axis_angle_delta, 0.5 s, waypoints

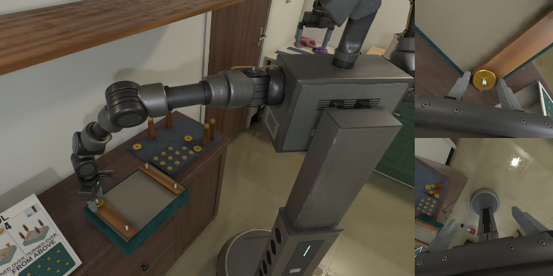R 381 -69 581, 0 0 -100, 0 -100 0, 110. L 30 800 103, 0 0 -100, -99 15 0, 55. Base. Camera -652 525 970, 76 -14 -64, -14 -99 6

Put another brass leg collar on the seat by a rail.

right position: 0.0 -0.1 0.0
left position: 4.5 -1.4 4.2; rotation: 0.37 0.49 0.79 0.8
base: 0.0 0.0 0.0
